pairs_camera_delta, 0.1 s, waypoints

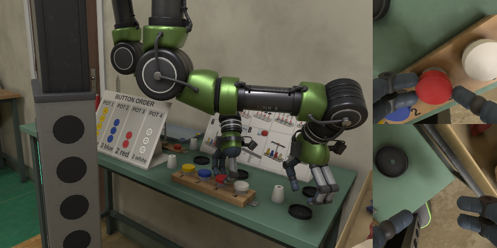R 266 165 680, -2 97 23, 31 22 -93, 49, tips 0 -34 130, 12 33 132, -12 33 132. L 105 164 883, -16 95 27, 21 30 -93, 37, tips 0 27 129, 12 -26 131, -12 -26 131. Base. Camera 429, 3 -96 -27

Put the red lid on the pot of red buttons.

R: position x=+0 y=+0 z=+0 rotation rx=+0.3 ry=+0.0 rz=-0.1 grip=+1 thumb thumb_x=+0 thumb_y=+0 thumb_z=+0 index index_x=+0 index_y=+0 index_z=+0 middle middle_x=+0 middle_y=+0 middle_z=+0 | L: position x=+0 y=+0 z=+0 grip=+7 thumb thumb_x=+0 thumb_y=+3 thumb_z=+0 index index_x=+0 index_y=-3 index_z=+0 middle middle_x=+0 middle_y=-3 middle_z=+0 | base forward=+0 left=+0 turn_left=+0.0
